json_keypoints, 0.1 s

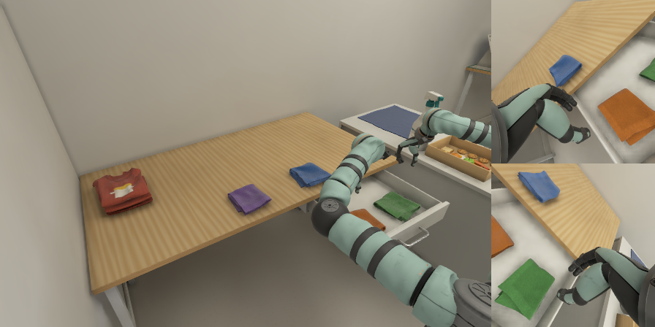R 602 -319 892, -24 0 -97, 97 0 -24, 36, tips 13 15 104, 18 63 105, 4 64 105. L 601 -19 893, -24 -8 -97, -97 1 24, 44, tips 12 -11 104, 18 -68 105, 3 -68 105. Base. Camera 80 662 1523, 74 -39 -55, -49 -87 -4
{"right": {"points": [631.2, -319.0, 1009.0, 575.2, -319.0, 899.2, 629.6, -319.1, 885.8], "thumb": [12.8, 14.9, 103.9], "index": [17.6, 63.3, 104.9], "middle": [3.6, 63.8, 105.0]}, "left": {"points": [630.3, -10.3, 1009.3, 569.9, -19.0, 901.0, 632.5, -19.6, 885.4], "thumb": [12.3, -11.0, 104.0], "index": [17.6, -68.2, 105.0], "middle": [3.2, -68.0, 105.1]}, "base": [0.0, 0.0, 0.000]}

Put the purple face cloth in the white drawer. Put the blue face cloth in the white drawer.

{"right": {"points": [630.0, -320.1, 1009.3, 574.1, -320.1, 899.5, 628.4, -320.1, 886.1], "thumb": [12.9, 14.7, 103.9], "index": [17.6, 63.4, 104.9], "middle": [3.6, 63.9, 105.0]}, "left": {"points": [629.1, -11.4, 1010.0, 568.6, -20.1, 901.8, 631.5, -20.7, 886.1], "thumb": [12.4, -10.8, 104.0], "index": [17.5, -68.5, 105.0], "middle": [3.2, -68.1, 105.0]}, "base": [5.0, 5.1, 0.000]}
